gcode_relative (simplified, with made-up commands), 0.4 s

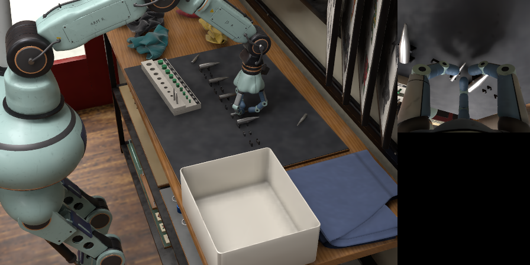R 581 -37 30, -12 0 -99, 3 -100 -1, 19, tips 0 -18 132, 15 9 132, -15 9 133. Base. Camera -45 -1430 1151, 25 74 -62, 94 -34 -3

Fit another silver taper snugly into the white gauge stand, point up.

G91 G1 X0.3 Y-0.4 Z-9.1
